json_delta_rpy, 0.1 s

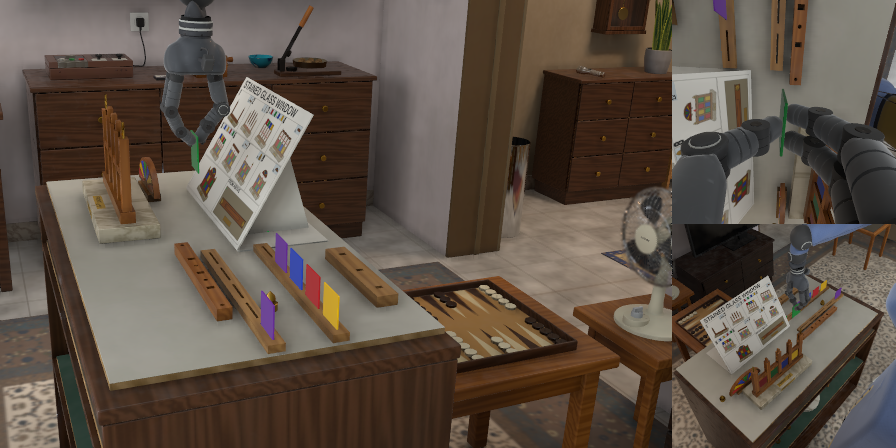R 672 -269 245, -4 0 -100, -100 -1 4, 0, tips 0 -12 176, 15 10 178, -15 9 178. Base. Camera 349 -1748 610, 36 87 -34, 93 -37 4

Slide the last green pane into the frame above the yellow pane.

{"arm": {"position": {"x": -12.8, "y": 15.9, "z": 9.4}, "rotation": {"roll": 0.2, "pitch": -0.2, "yaw": -0.5}}}
